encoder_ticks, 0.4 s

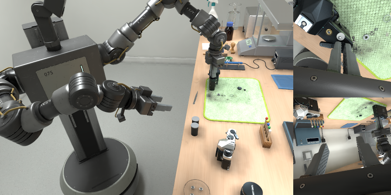R joints 92 -6 -64 68 -57 6 77, 549 248 249, 3 86 -51, -100 3 -1, 52. L joints -16 132 -34 92 -33 38 3, 337 703 100, 0 0 -100, 98 -22 0, 6. Torso joints 554. Camera 1049 -57 704, -73 35 -59, 50 86 -10
3094,1975,1319,2821,1399,2116,2923,52,1866,3548,1658,3096,1668,2482,2083,6,554

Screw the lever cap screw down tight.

3095,1973,1319,2818,1398,2118,2923,52,1807,3608,1576,3111,1846,2502,1565,8,553
